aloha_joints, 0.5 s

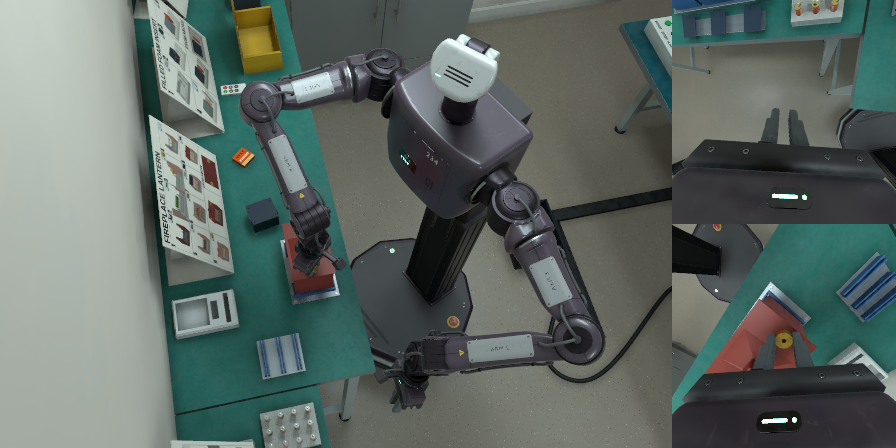R joints 95 20 -117 105 -65 -2 -117, 405 -54 169, 0 0 -100, 93 36 0, 24. L joints 84 76 -112 115 -49 -31 -88, 450 360 156, 37 13 -92, -42 -86 -29, 13. Torso joints 910. Base. Camera 780 498 1748, -28 -35 -89, -80 60 2
[1.467, 1.330, -1.963, 2.003, -0.861, -0.550, -1.539, 0.12, 1.656, 0.347, -2.036, 1.833, -1.127, -0.036, -2.048, 0.22, 0.910, 0.000, 0.000, 0.000]

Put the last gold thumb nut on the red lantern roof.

[1.467, 1.330, -1.963, 2.002, -0.861, -0.549, -1.539, 0.12, 1.652, 0.342, -2.037, 1.830, -1.126, -0.040, -2.046, 0.01, 0.910, 0.000, 0.000, 0.000]
